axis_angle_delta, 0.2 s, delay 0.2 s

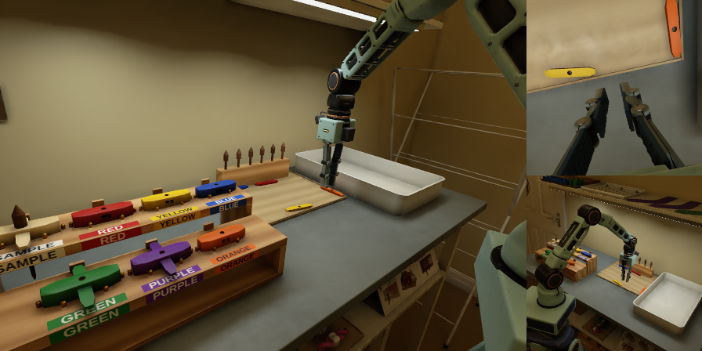R 460 -308 101, -1 1 -100, -30 -95 -1, 21. Base. Camera 224 499 409, 46 -81 -36, -85 -52 7

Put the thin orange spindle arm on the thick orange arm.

position: -1.1 -10.0 -2.9; rotation: -0.18 -0.23 0.96 1.1
